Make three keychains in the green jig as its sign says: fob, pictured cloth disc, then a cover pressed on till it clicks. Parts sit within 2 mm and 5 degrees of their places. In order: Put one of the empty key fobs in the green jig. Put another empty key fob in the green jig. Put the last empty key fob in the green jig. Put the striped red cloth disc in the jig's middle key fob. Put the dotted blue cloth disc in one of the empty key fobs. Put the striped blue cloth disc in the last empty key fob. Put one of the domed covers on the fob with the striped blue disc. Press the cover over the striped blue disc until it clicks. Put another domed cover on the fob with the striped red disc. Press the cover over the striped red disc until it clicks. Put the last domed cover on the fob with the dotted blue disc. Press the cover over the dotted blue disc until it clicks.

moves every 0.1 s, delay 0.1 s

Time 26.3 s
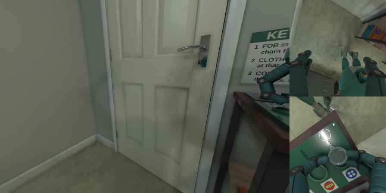C515 R575515295489599496455499589037t500472630i512527631m488526630e625441239 L451454302501600500598499483126t500575645i512426647m488426647e386419273 E510515

hold
R501500501
hold
hold
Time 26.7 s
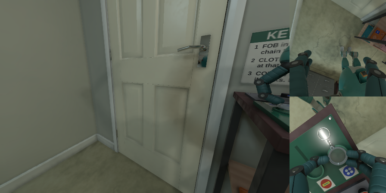C515 R577516297489599496455499589037t500472630i512527631m488526630e625441240 L451454302501600500598499483126t500575645i512426647m488426647e386419273 E510515

hold
R500501501
R501503501
R501504501
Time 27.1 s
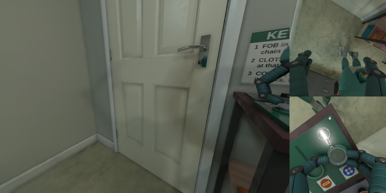C515 R577516297489599496455499589037t500472630i512527631m488526630e625441240 L451454302501600500598499483126t500575645i512426647m488426647e386419273 E510515

R501503500
hold
hold
hold
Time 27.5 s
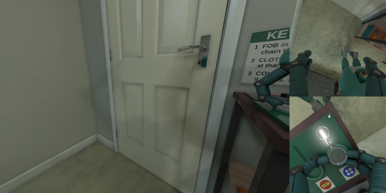C515 R577517297489599496455499589037t500472630i512527631m488526630e625441240 L451454302501600500598499483126t500575645i512426647m488426647e386419273 E510515

hold
hold
E492500
E471500
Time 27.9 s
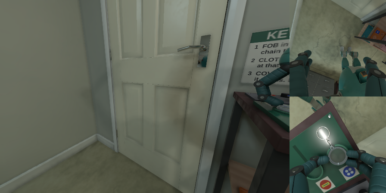C515 R577517297489599496455499589037t500472630i512527631m488526630e625441240 L451454302501600500598499483126t500575645i512426647m488426647e386419273 E510515

E439500
E405500
E379500
E365500
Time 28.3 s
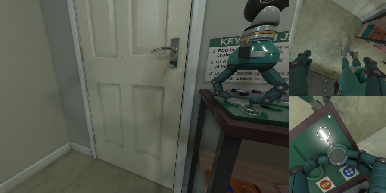C514 R562518314490599494438499578037t500472630i512527631m488526630e621442268 L438455293501600500600499503126t500575645i512426647m488426647e380420252 E494515

E365500
E380500
E408500
E444500
